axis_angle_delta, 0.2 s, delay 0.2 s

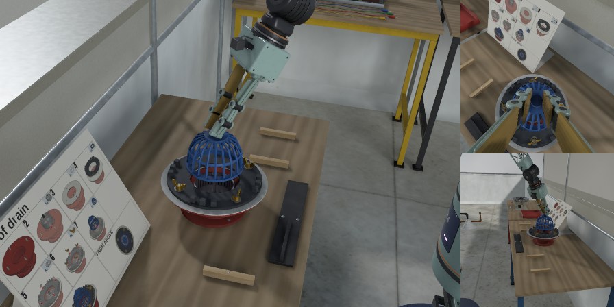R 780 152 255, 40 30 -87, 60 -80 0, 26. Base. Camera 517 1266 931, 16 -82 -55, -97 -23 5

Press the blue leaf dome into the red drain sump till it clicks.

position: -0.1 0.1 -1.9; rotation: -0.19 -0.92 -0.35 0.1; gripper: 1.8
base: 0.0 0.0 0.0
